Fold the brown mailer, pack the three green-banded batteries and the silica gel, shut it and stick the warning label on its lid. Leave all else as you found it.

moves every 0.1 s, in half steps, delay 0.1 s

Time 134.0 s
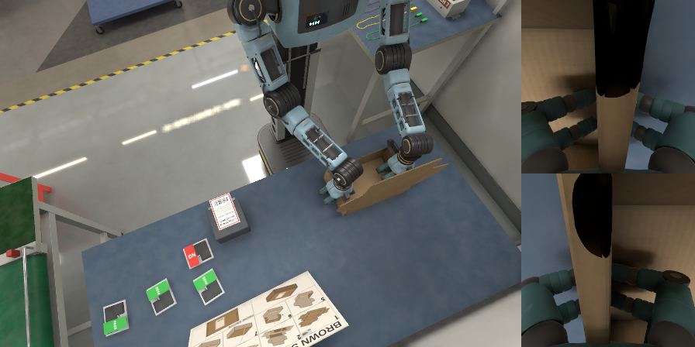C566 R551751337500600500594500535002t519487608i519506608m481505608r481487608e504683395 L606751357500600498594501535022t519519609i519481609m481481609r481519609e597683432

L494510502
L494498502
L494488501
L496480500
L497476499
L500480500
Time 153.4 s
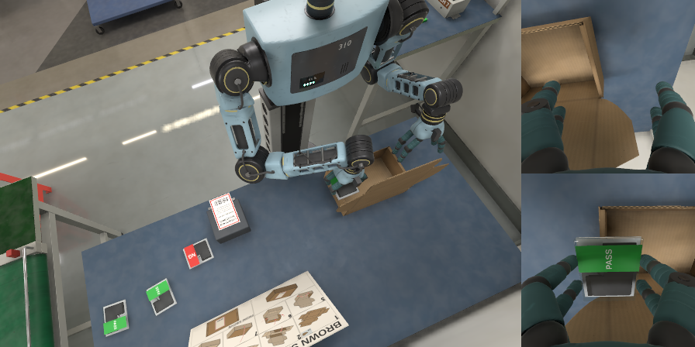C566 R555718339501600500594499535071t519457631i519545631m481545631r481458631e484689346 L616709361507596474598498520112t519566632i519434631m481434631r481566631e593696438

B501551500
B501542500
B501530500
B500516500
hold
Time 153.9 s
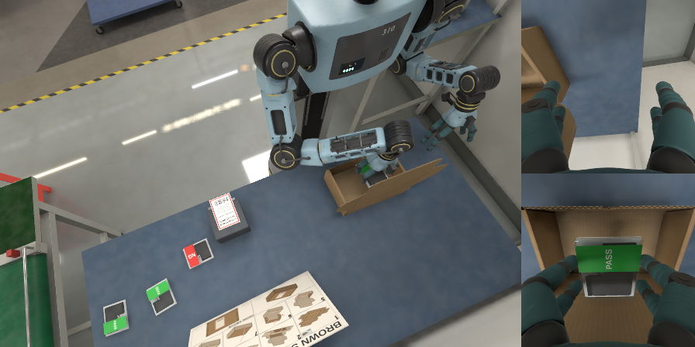C566 R579718347500600500594500535071t519457631i519545631m481545631r481458631e506689354 L640710370506596474598499520112t519566632i519434631m481434631r481566631e615696446

hold
hold
hold
hold
hold
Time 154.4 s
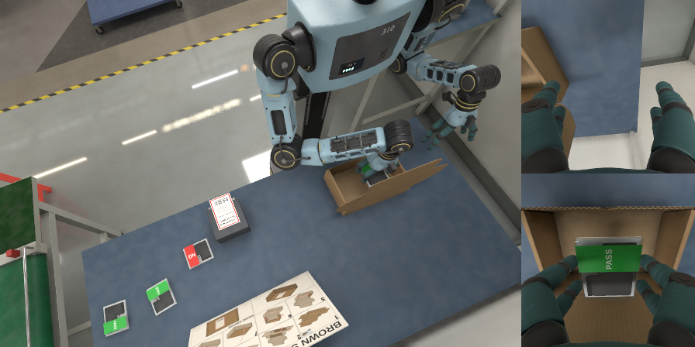C566 R578718347500600500594500535071t519457631i519545631m481545631r481458631e507689354 L639709370507596474598499520112t519566632i519434631m481434631r481566631e616696447

hold
hold
R496502500
R494520501e488496492
R491542500e475494487
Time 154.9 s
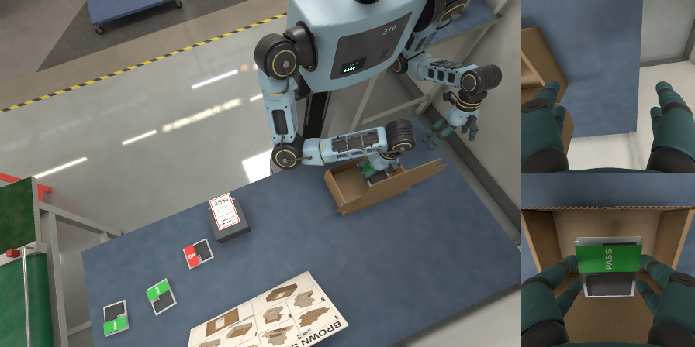C566 R579718348500600500594500535071t519457631i519545631m481545631r481458631e507689354 L640710370507596474598499520112t519566632i519434631m481434631r481566631e616696447

R490570498e470498491
R493592499
R494604501
R496602502
R496586502
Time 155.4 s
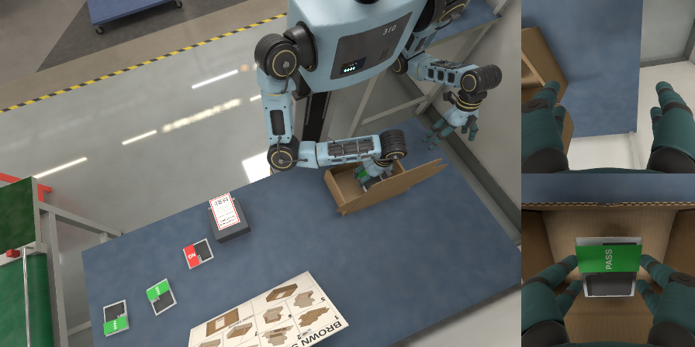C566 R578731347500600500594500535071t519457631i519545631m481545631r481458631e503690354 L640710370507596474598499520112t519566632i519434631m481434631r481566631e616696447

R496566502
R498548501
R498536501
R499524503
hold
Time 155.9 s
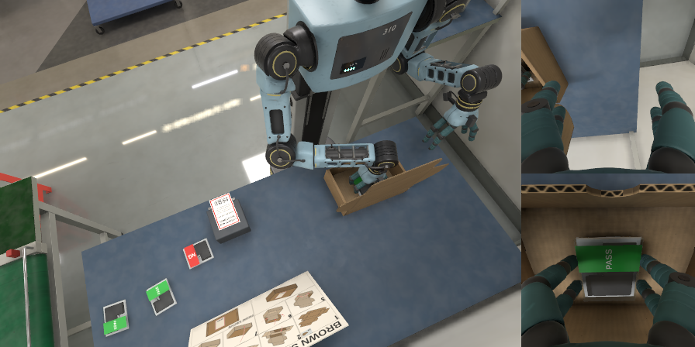C566 R578744347500600500594500535071t519457631i519545631m481545631r481458631e502691356 L640710370507596474598499520112t519566632i519434631m481434631r481566631e616696447

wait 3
Rt500506500i500490500m500490500r500511500
Rt500502500i500497500m500497500r500504500
Rt500499500i500501500m500501500r500499500
Rt500497500i500503500m500503500r500497500
Rt500495500i500505500m500505500r500495500
Rt500488500i500511500m500511500r500488500
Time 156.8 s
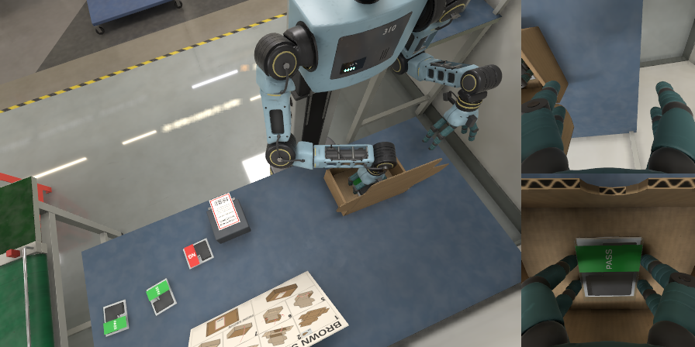C566 R578746347500600500594500535075t519456631i519547631m481547631r481456631e502691357 L640710370507596474598499520112t519566632i519434631m481434631r481566631e616696447

Rt500491500i500507500m500507500r500490500
Rm500504500
R498494501
R498472501r500499500
R498442501
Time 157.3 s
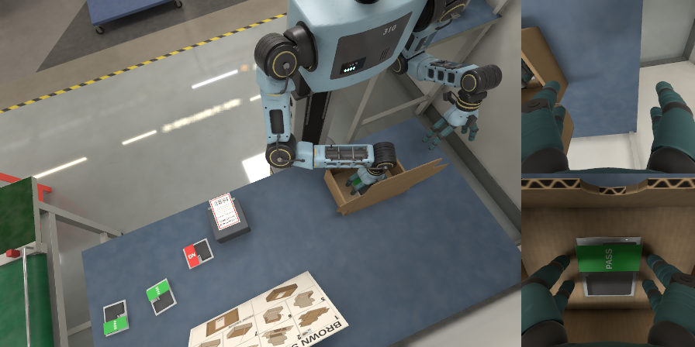C566 R578746347500600500594500535093t519446631i519555631m481555631r481446631e502691357 L640710370507596474598499520112t519566632i519434631m481434631r481566631e616696447

R498406501
R499382503
R498384501
R498400501e517484473
R498434501e512486477
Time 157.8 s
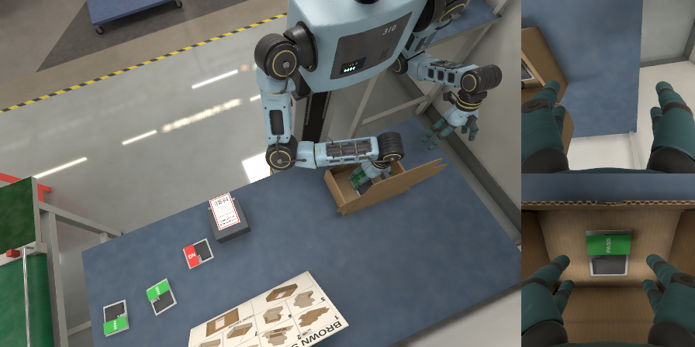C566 R578730347501600500594499535093t519445631i519555631m481555631r481445631e503689354 L640710370507596474598499520112t519566632i519434631m481434631r481566631e616696447

hold
hold
hold
hold
hold
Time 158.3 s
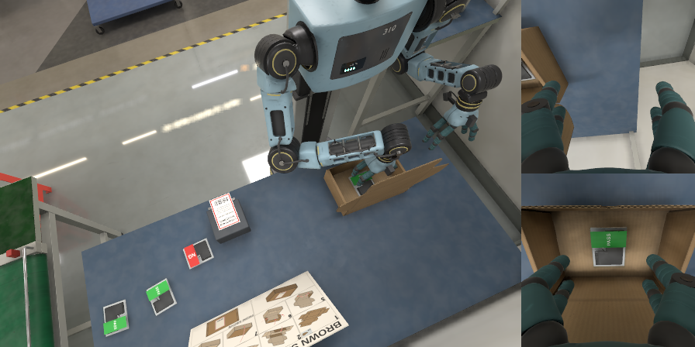C566 R578722347500600500594500535093t519445631i519555631m481555631r481445631e504688351 L640710370507596474598499520112t519566632i519434631m481434631r481566631e616696447

R473498499500502500500t500494500i500506500m500505500r500495500e470490482
R442498492e436476464
R396498486500504500500t500496500e387454447
R359498481500504500500e351442458
R332496479500506500500e325434480
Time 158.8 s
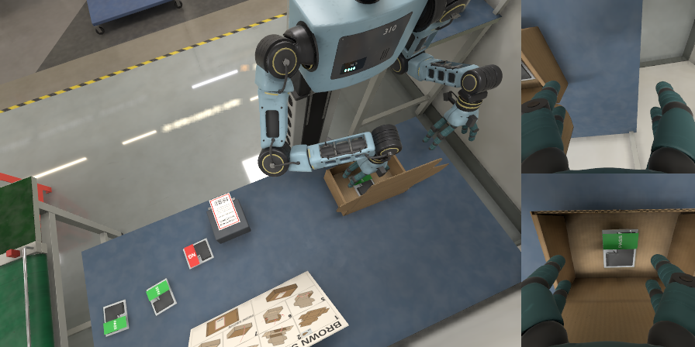C566 R569722346501600499594500534104t519440631i519560631m481560631r481440631e497685347 L640710370506596474598499520112t519566632i519434631m481434631r481566631e616697447

R318494479503506501500
R312494479503506501500
R311494478501506502500
R311494476501506502500
R311494476499506503500
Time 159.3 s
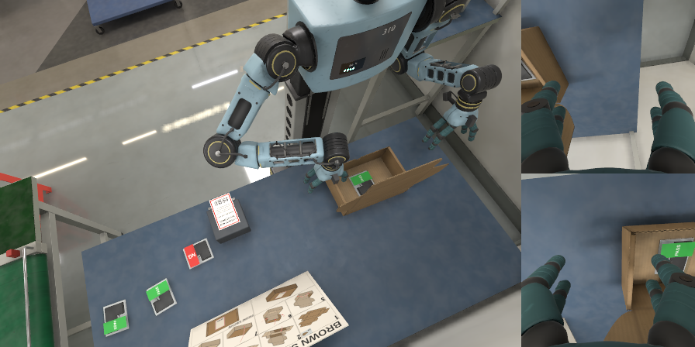C566 R535721341502600500596498530104t519440631i519561631m481560631r481440631e461670347 L640710370507596474598499520112t519566632i519434631m481434631r481566631e616697447

R311492478499506503500
R313492477499506503500
R313492477501506502500
R312492475501506502500e490292557
R312490473499508503500e508326558
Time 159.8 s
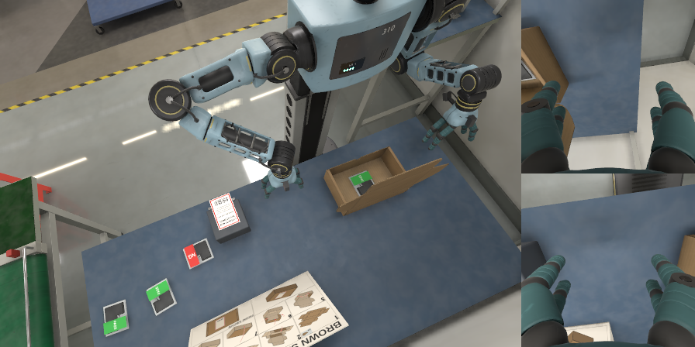C566 R502721337501600500596499526104t519440631i519561631m481560631r481440631e438629358 L639709370507596474598499520112t519566632i519434631m481434631r481566631e616697446

R312490473
R312490473498508501500
R312490473498508501500
R311490471
R312492473497506503500
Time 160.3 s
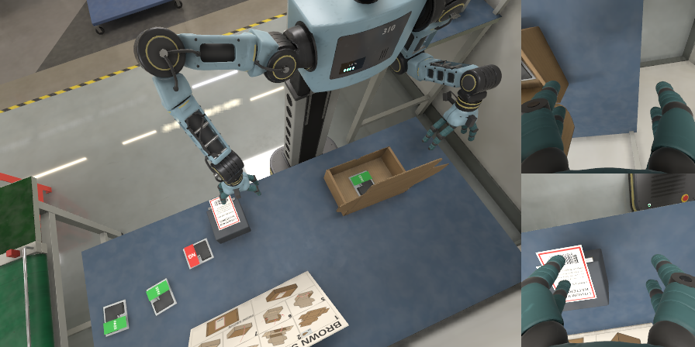C566 R463720332501600501598498521104t519440631i519561631m481560631r481440631e441602368 L640709370507596474598499520112t519566632i519434631m481434631r481566631e616696447

R317492475499506503500
R327492479499506503500
R358494484
R394496487
R439498494
